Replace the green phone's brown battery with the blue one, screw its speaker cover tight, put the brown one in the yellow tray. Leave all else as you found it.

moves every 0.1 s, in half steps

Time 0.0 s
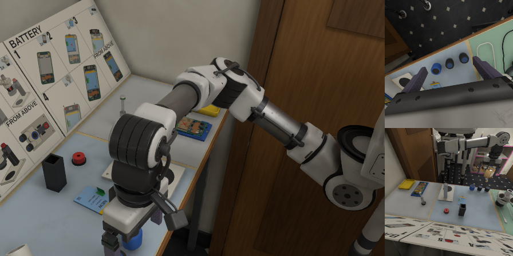C537 R488645347500600500450500414110e525608426

hold
B500502500
B501508500
B502516500
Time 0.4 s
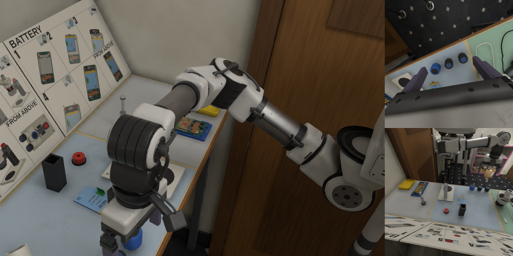C537 R487645345500600500450500414110e525608425

B503524500
B504530500
B505535500
B505538501
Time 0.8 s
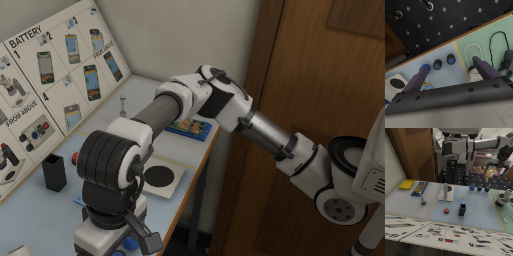C537 R479645334500600500450500414110e517608416

B505539501
B505539500
B505537500
B504533500
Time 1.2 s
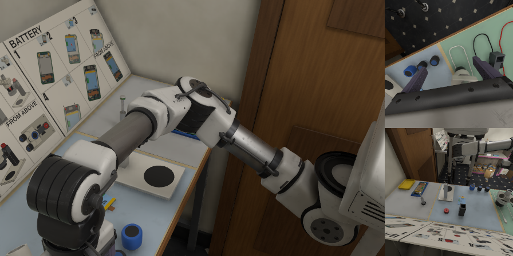C537 R469645321500600500450500413110e507608402

B503528500
B503522500
B502514500
hold
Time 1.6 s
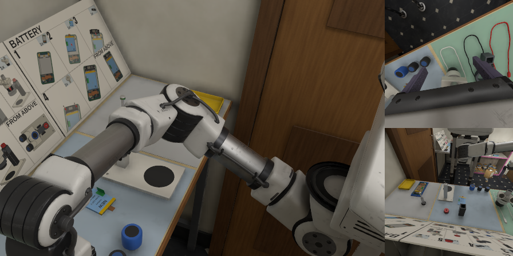C537 R464645314500600500450500413110e501608394

hold
hold
hold
hold
